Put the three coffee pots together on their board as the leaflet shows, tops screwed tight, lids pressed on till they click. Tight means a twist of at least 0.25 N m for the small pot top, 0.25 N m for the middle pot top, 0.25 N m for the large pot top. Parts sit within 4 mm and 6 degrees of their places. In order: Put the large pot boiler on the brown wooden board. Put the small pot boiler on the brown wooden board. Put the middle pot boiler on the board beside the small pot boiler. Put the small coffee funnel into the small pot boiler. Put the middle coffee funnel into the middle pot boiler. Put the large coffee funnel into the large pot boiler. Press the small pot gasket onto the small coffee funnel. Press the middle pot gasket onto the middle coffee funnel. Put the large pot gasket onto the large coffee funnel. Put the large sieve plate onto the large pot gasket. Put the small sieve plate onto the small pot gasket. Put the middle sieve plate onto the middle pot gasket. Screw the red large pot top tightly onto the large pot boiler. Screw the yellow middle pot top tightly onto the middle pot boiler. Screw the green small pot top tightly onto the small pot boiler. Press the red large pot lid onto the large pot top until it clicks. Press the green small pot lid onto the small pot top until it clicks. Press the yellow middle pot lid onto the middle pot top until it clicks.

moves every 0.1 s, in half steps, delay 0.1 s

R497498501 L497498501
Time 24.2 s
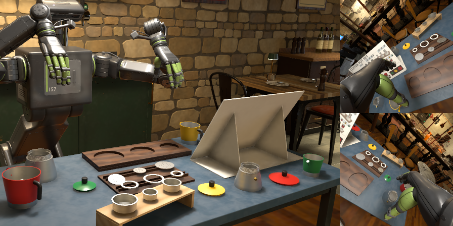C515 R413565595499600500562501422096t515488623i521606624m504606625r487607622l472604602e343560584 L500573645500600499438500579096t515512623i521394624m504394625r487393622l472396602e506578715

R497494501 L497494501
R497484501e500486500 L499484502e500486500
R499472502e500472500 L499470502e499472502
R499460502e500462500 L499458502e500460500
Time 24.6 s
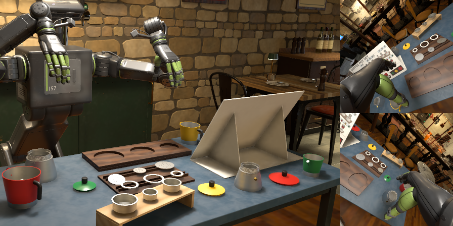C515 R413563595499600500562501422096t515488623i521606624m504606625r487607622l472604602e343559584 L500571645500600499438500579096t515512623i521394624m504394625r487393622l472396602e506577715

R497452501e504458501 L497450501e500456496
R497452501e504458501 L497452501e500458496
R499456504e502462501 L497458501e499462497
R499466504e500468500 L497466501e500470500
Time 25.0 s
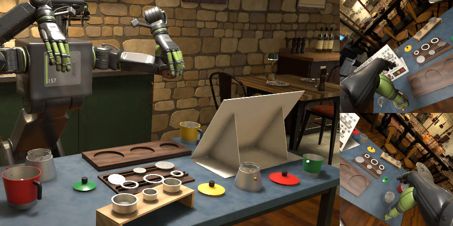C515 R413553595499600500562501422096t515488623i521606624m504606625r487607622l472604602e344550584 L500561645500600499438500578096t515512623i521394624m504394625r487393622l472396602e506567715

R499468502e500470500 L497468501e500470500
R498468499e500472500 L497468501e497472501
R497466501e501470498 L499466502e500470500
R497460503e500462500 L499460502e500462500
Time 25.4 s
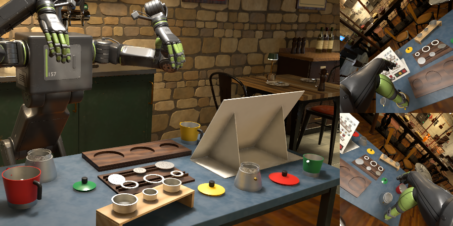C515 R413546595499600500562501422096t515488623i521606624m504606625r487607622l472604602e344542584 L500554645500600499438500579096t515512623i521394624m504394625r487393622l472396602e506560714

R499460502e500462500 L497460501e500462500
R497462501e500464500 L497462503e500464500
R497462501e500464500 L497462503e500466500
R497462501e500464500 L499462502e500466500
